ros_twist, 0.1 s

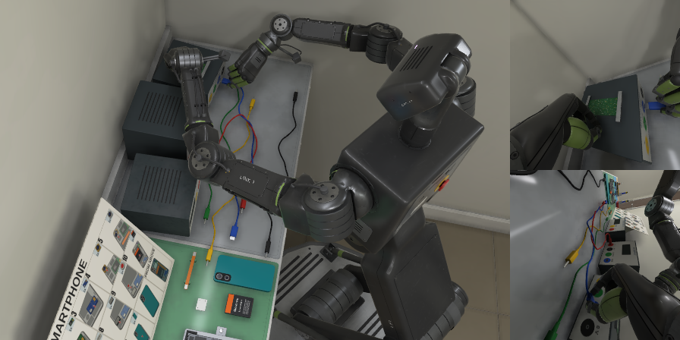R 609 -77 45, 55 37 -75, -54 84 2, 4, tips 16 33 124, 17 59 125, 7 45 62, -10 43 56, -22 42 51. L 679 42 94, 6 -5 -100, -89 45 -8, 0, tips 16 -44 122, 17 -54 124, 6 -44 70, -10 -41 62, -22 -40 56. Base. Camera -184 754 1345, 33 -43 -84, -70 -71 8

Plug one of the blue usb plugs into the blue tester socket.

right_twist: {linear: {x: 0.023, y: 0.012, z: 0.002}, angular: {x: 0.00, y: 0.00, z: 0.00}}
right_gripper: {position: 0.000}
right_thumb: {thumb_x: 0.000, thumb_y: 0.000, thumb_z: 0.000}
right_index: {index_x: 0.000, index_y: 0.000, index_z: 0.000}
right_middle: {middle_x: 0.000, middle_y: 0.000, middle_z: 0.000}
right_ring: {ring_x: 0.000, ring_y: 0.000, ring_z: 0.000}
right_little: {little_x: 0.000, little_y: 0.000, little_z: 0.000}
left_twist: {linear: {x: 0.000, y: 0.000, z: 0.000}, angular: {x: 0.00, y: 0.00, z: 0.00}}
left_gripper: {position: 0.000}
left_thumb: {thumb_x: 0.000, thumb_y: 0.000, thumb_z: 0.000}
left_index: {index_x: 0.000, index_y: 0.000, index_z: 0.000}
left_middle: {middle_x: 0.000, middle_y: 0.000, middle_z: 0.000}
left_ring: {ring_x: 0.000, ring_y: 0.000, ring_z: 0.000}
left_little: {little_x: 0.000, little_y: 0.000, little_z: 0.000}
cmd_vel: {linear: {x: 0.000, y: 0.000}, angular: {z: 0.00}}
